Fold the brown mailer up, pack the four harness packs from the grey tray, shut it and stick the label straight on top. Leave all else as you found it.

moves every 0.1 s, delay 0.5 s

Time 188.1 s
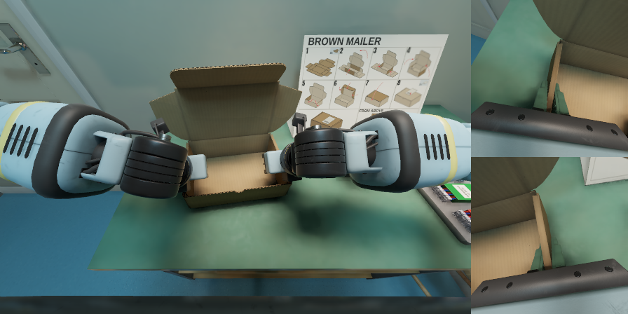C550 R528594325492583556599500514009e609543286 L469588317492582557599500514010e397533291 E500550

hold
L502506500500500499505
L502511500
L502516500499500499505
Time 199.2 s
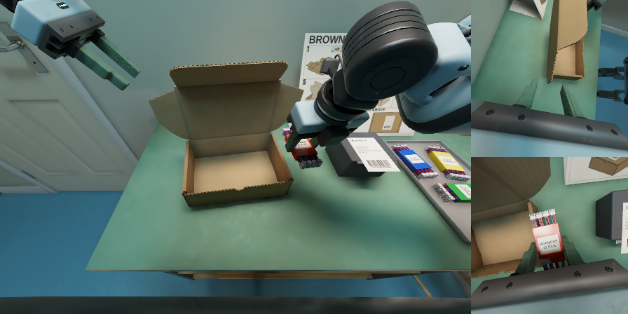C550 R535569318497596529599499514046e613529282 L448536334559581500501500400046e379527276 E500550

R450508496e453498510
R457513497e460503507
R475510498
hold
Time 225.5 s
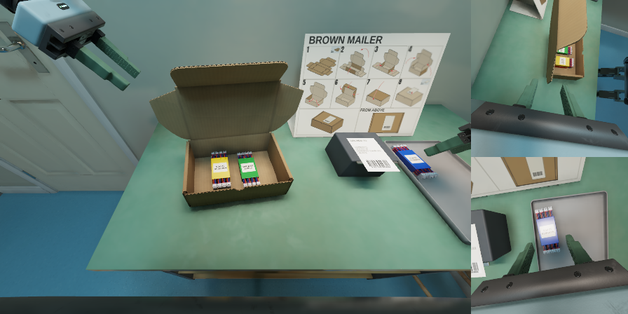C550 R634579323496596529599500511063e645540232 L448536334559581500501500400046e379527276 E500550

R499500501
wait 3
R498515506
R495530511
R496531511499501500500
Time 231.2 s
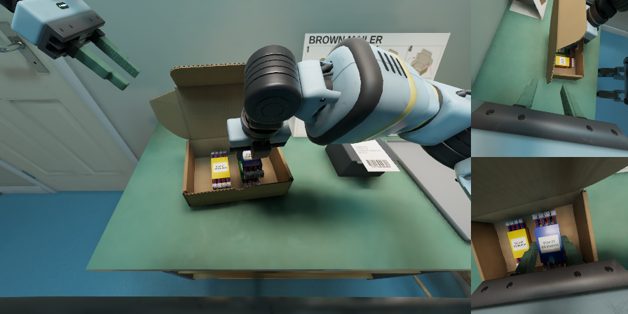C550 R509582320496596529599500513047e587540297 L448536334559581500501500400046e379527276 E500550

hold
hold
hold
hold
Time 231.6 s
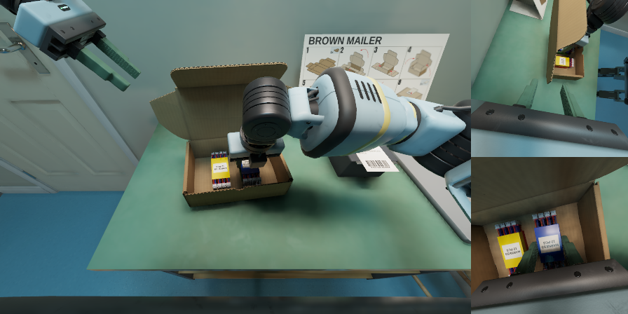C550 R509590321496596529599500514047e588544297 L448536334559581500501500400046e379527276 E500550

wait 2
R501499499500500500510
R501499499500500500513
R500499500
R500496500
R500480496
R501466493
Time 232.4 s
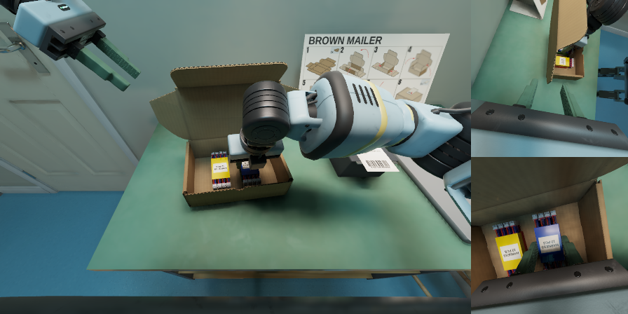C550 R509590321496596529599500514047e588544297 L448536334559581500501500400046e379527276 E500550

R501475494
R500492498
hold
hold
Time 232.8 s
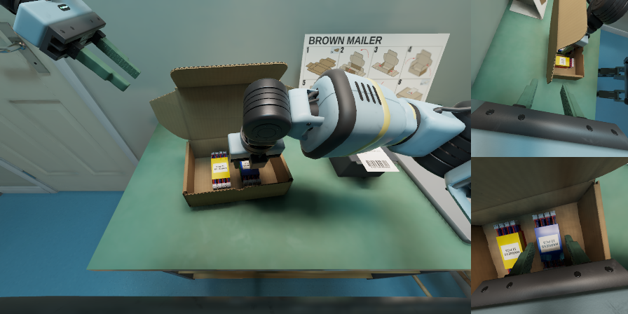C550 R509588321496596529599500513060e588543296 L448536334559581500501500400046e379527276 E500550

R500500500
R500498500 L500501500
R500495500e499504500 Le499499499
R500491500e498506499 Le499496497
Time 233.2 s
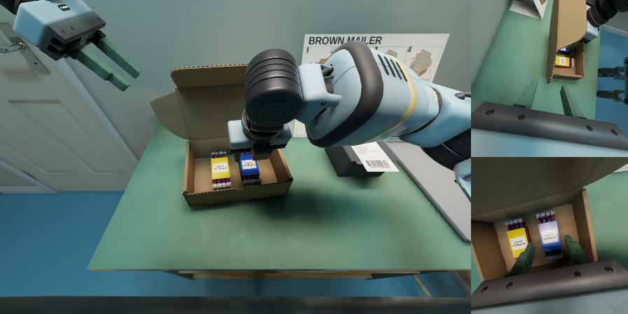C550 R510579319496596529599500513060e588538297 L448536334559581500501500400046e379527276 E500550

R500489500e498503499
R500487500e497499499 Le497493497
R500485500e497497498 L500502500e497491496
R500481500e497493497 Le497489495
R500481500e497492497 Le497489495
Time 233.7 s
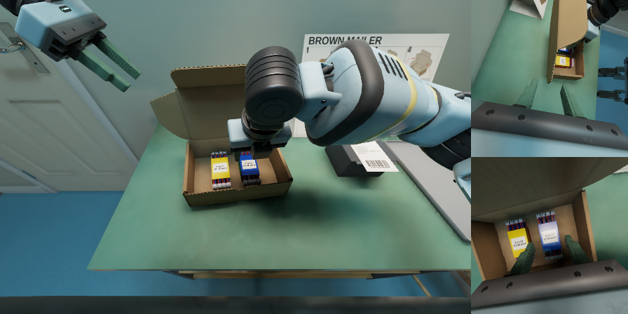C550 R510579319496596529599500513060e587539297 L448537334559581500501500400046e379527276 E500550

R500480500e497491497 Le497489495
R500480500e497489497 Le497489496
R500480500e497488497 L500500500e498488495
R500481500e497490497 Le498488495
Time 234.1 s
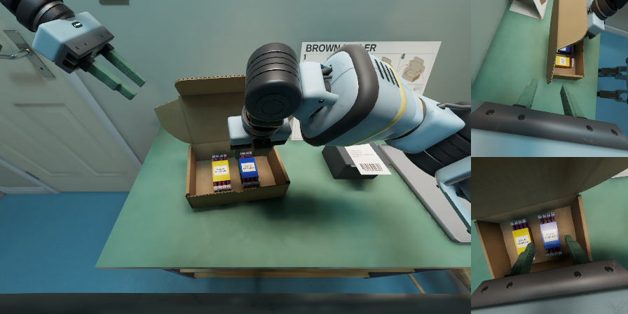C550 R510578321496596529599500513060e586545298 L448544336559581500501500400046e378530276 E500550

R499482500e497491497 Le498488496
R500484500e497492497 Le499489496
R500487500e497494496 L500499500e499491497
R500490500e497497497 Le499492497
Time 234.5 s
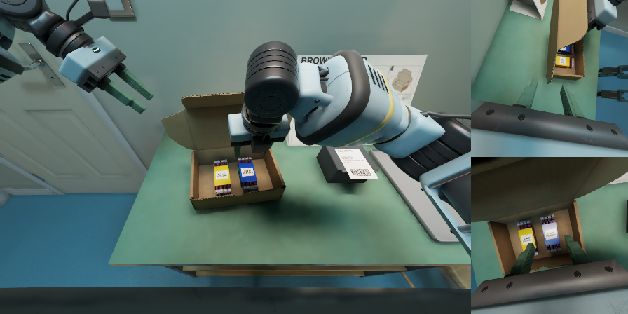C550 R510579323496596529599500513060e584550299 L448552339559581500501500400046e377534277 E500550

R500493500e497501498 Le499494498
Re496506498
L499498500
hold
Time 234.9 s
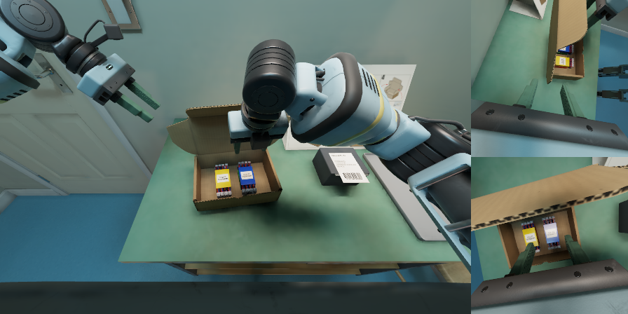C550 R510579326496596529599500513060e583554300 L448560341559581500501500400046e377537278 E500550

hold
hold
R508497501501492502500e516496497
R516495503502485503497e532491493
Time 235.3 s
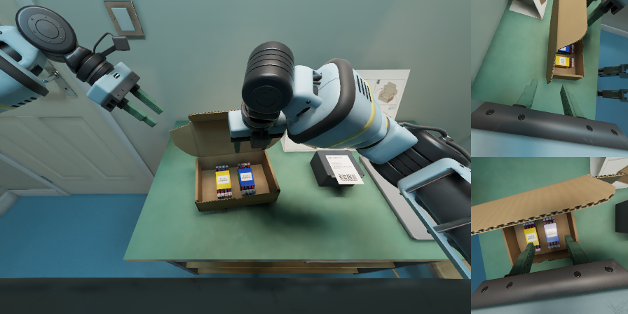C550 R510580327496596529599500513060e581559300 L448564343559581500501500400046e377539279 E500550

R519493503502483503500e536486491
R519493503502483503500e535485489
R518493503502482504500e533492487
R518493503502482504500 L500500500
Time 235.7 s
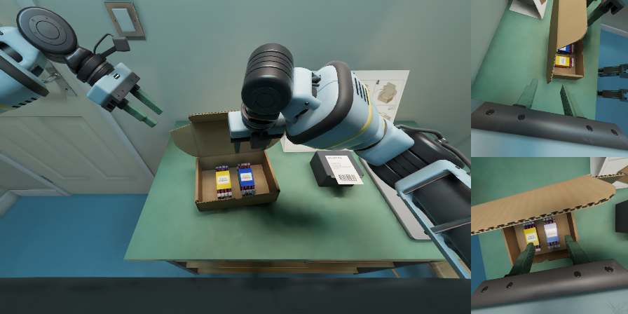C550 R510580327495596529599500515060e584558300 L448564343559581500501500400046e377539279 E500550

R519494503501483503500
R519493503502483503500
R518493504502483503497
R518494504502483503500
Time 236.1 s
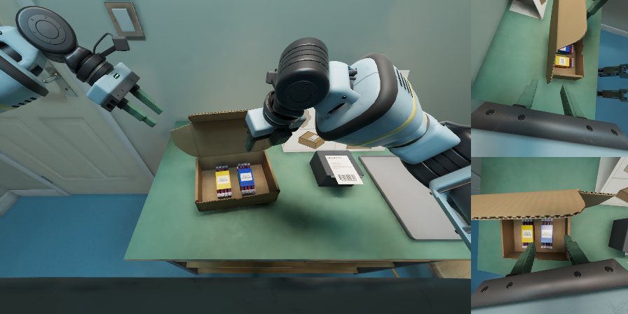C550 R517578329485594530593503537057e595554297 L448564343559581500501500400046e376539279 E500550

R518494504502483503500
R517494505502483503500
R516494507502483503500
R514495508502483503497
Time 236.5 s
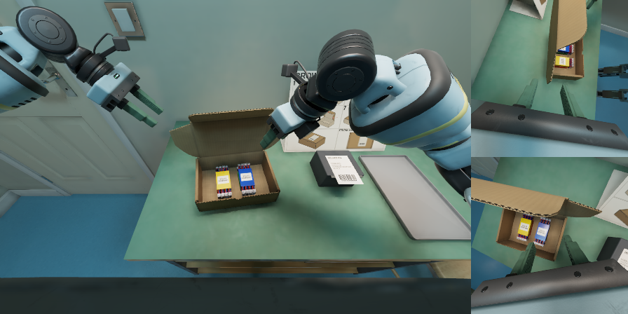C550 R526574330471592526577507563056e609554289 L448564343559581500501500400046e376539279 E500550

R512495510502482503500
R510495512502482503500
R509496514502483504500
R507497515502483504500
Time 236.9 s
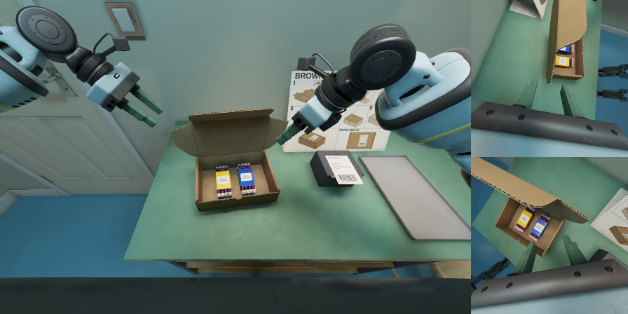C550 R533572332462590521561508579054e614555285 L448564343559581500501500400046e376539279 E500550

R505497516503483503500
R504496518503483503497
R504496520502483503500
R504497520502483503496
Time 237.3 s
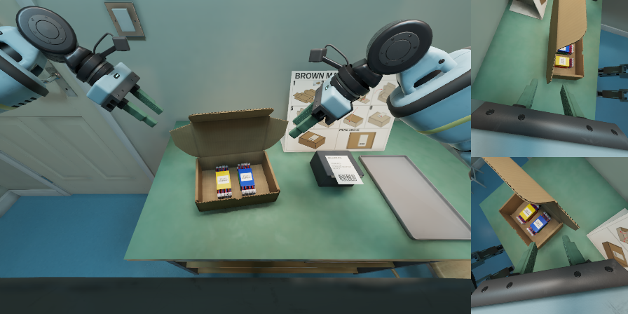C550 R539570336453587512537507593051e616556284 L448564343559581500501500400046e376539279 E500550

R504497519503483503500e482489514
R504497519503483503500
R504496520503483503500
R503497518502484502500
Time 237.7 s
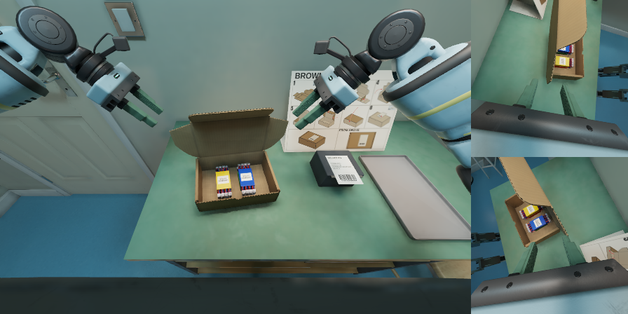C550 R542568344446584500508506600048e610555288 L448564343559581500501500400046e377538279 E500550

R502499510502490501500
hold
R501500500
hold
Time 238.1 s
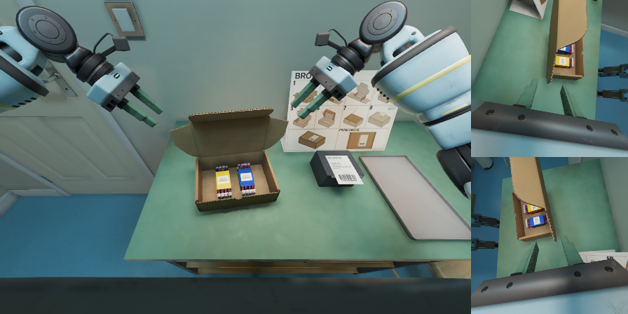C550 R543567352443582489485502599046e603552293 L448564343559581500501500400046e376538279 E500550

R499501500500501500494 L501502500500500500494
R493509497500502500500 L507509500
R488518493500504500494 L514517499501499500493
R486522492500505500500 L517521499
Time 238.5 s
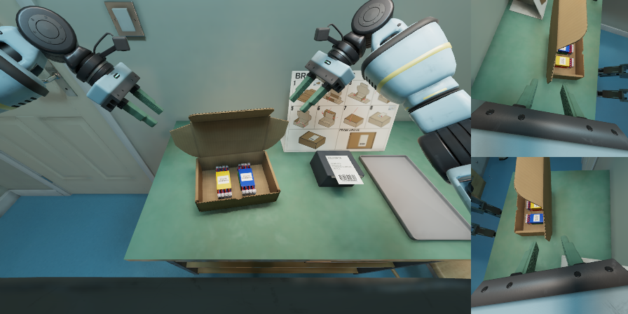C550 R544567357444581482469500595046e596548297 L448564343559581500501500400046e377538279 E500550

R486521492501506500494 L517520500501500500494
R485522492501506500500 L517521500
R486521492500505501486 L515519499501499500486
R491513495500503500500 L509512499
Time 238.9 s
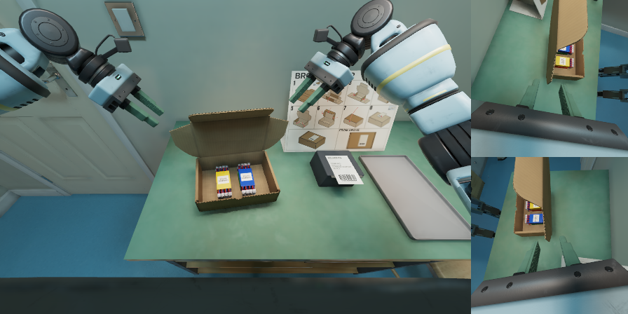C550 R543568356444581483471500596040e597550297 L450566343559581500501500400040e377539279 E500550

R498503499500502500486 L503503500500499500486
R500500500
R500500500500501500500 L500500500500499500500
hold
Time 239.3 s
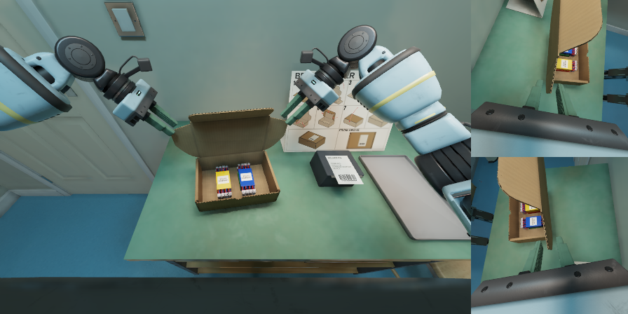C550 R536579352442581489480499598021e601560293 L458576342559581502502501400021e379544281 E500550

hold
R501501495501509501504e515502491 L501500495500490500504
R501501491501519501500 L502500491501480500500
R500501489502523501500 L503500488502477499500
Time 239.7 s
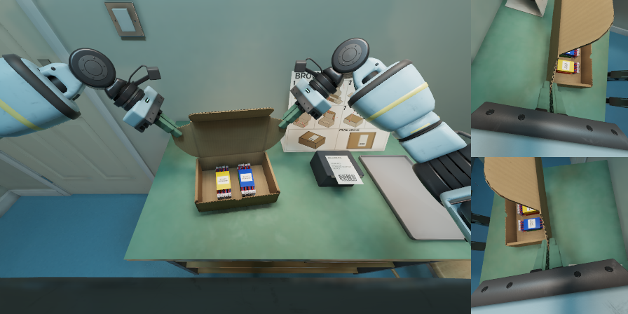C550 R534581351442581491483499599002e601561292 L459578342559581503503501400003e379544281 E500550

R499501490501523501500 L503500489501477499500
R499502491501522501500 L503500491500478499500e492492490
R498502491501522501500 L504500492501477499500e493491492
R497502490501523501500 L505500491501477499500
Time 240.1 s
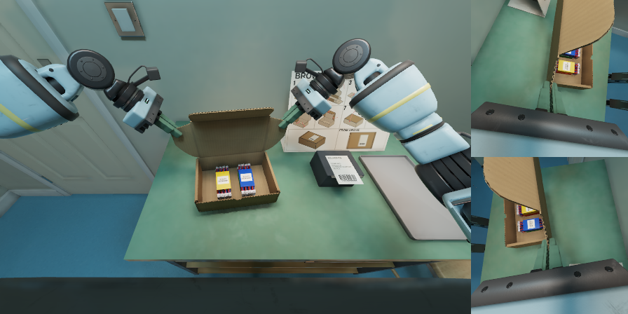C550 R535581350441581495489498599002e604561290 L460578341559581507510502401002e378544279 E500550

R497502491501523502500 L506501491500477499500
R496503492501523502500 L507501493500477499500
R495503492501522502500 L507502493501477499500
R494503492501523502500 L508502494501477498500
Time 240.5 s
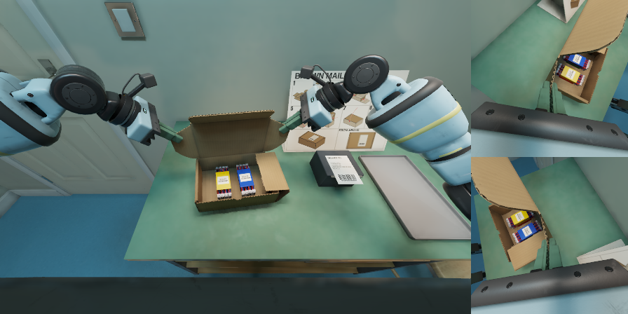C550 R534581346442580518523495597003e614564283 L461578337553580530544504410003e372542273 E500550

R494503493501523502500 L509502495501477498500
R493503494500522502500 L509502496501477498500e521498522
R493503495500522502500 L510502496501477498500
R493504495501522502500 L510502497501478497500
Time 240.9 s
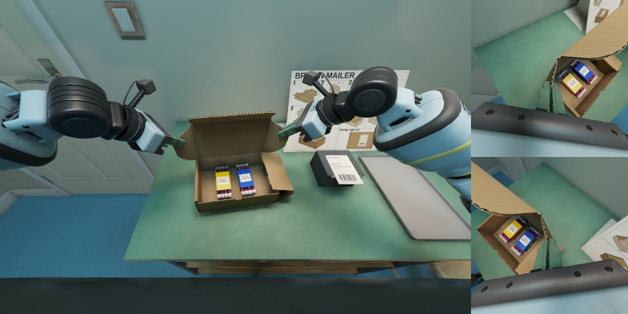C550 R533581342450578539555494583003e619565278 L463578333540578549572506431003e372540273 E500550

R492504495501522503500 L510502497501478497500
R491504496500522503500 L510502498501477497500
R491504497500521503500 L511501499500478497500e534500522
R492504497499516505500 L510501499500481496500e530500517
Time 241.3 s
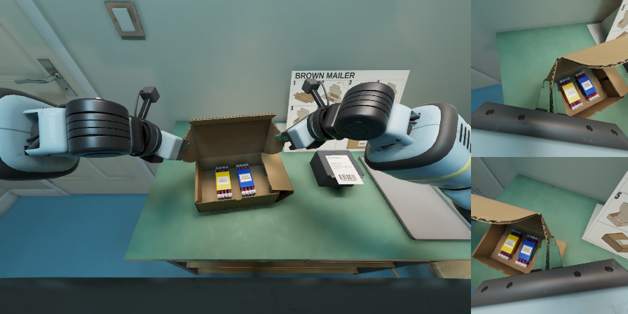C550 R531581338466575557583496555003e615568281 L466579331519575564594505466003e381540283 E500550

R493505496498509507500 L509502498500486494500
R495506494496499510500 L508503495500497490500
R496507492495490512500 L507504494499509486504
R497508491494486514504 L506505493499514484504
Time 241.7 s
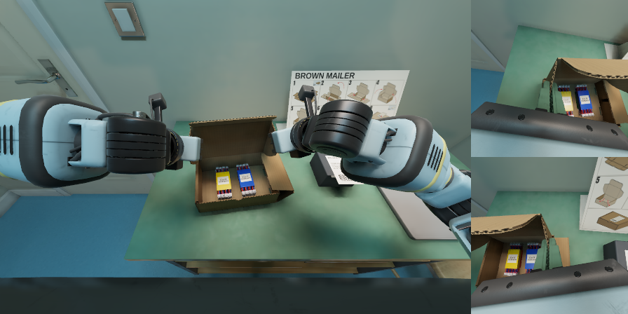C550 R528582337482573566596498528003e607571285 L469579329501573569600502496003e391541291 E500550

R496508491493486515504e527506477 L507505492498515484504
R496508491492486515504 L507505492497514484504
R496509490491487514504 L506506491495513484504
R497509489488488513504 L506508490493512484504
